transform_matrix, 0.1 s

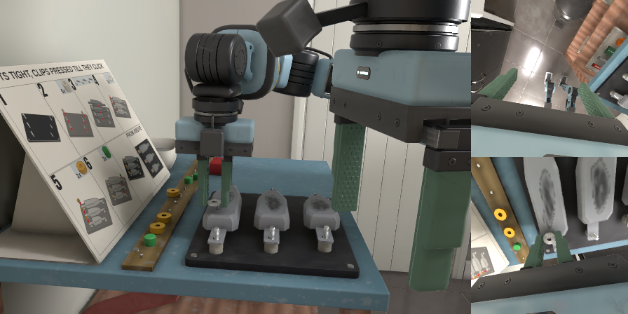R 570 -141 77, -1 -1 -100, -97 24 0, 21. L 492 207 182, 0 0 -100, 0 -100 0, 110. Base. Camera 640 464 303, -16 -95 -25, -99 15 3
right matrix: -0.240 -0.971 -0.005 0.570 -0.971 0.240 -0.008 -0.141 0.009 0.003 -1.000 0.077; gripper: 0.021
left matrix: 1.000 0.002 -0.001 0.492 0.002 -1.000 0.001 0.207 -0.001 -0.001 -1.000 0.182; gripper: 0.110
base: 0.000 0.000 0.000

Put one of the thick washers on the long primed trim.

right matrix: -0.240 -0.971 -0.002 0.572 -0.971 0.240 -0.006 -0.102 0.006 0.001 -1.000 0.073; gripper: 0.000
left matrix: 1.000 0.001 0.000 0.493 0.001 -1.000 0.000 0.207 0.000 0.000 -1.000 0.182
